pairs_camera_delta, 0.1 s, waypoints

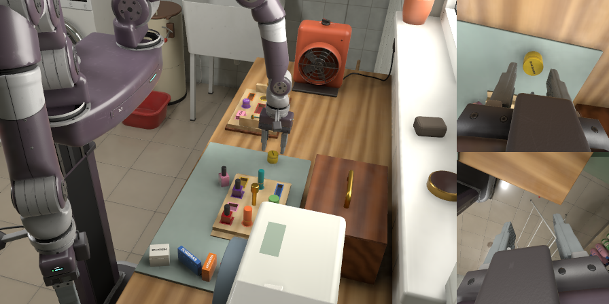R -276 238 782, -1 80 59, 30 57 -76, 60. L 140 -15 1380, -2 81 59, 96 18 -21, 47. Base. Camera 1722, 1 -80 -60

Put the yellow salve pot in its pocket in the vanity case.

R: position x=+0 y=-1 z=+0 | L: position x=+0 y=+19 z=+16 rotation rx=+0.1 ry=+0.3 rz=+0.1 | base forward=+0 left=+0 turn_left=+0.0
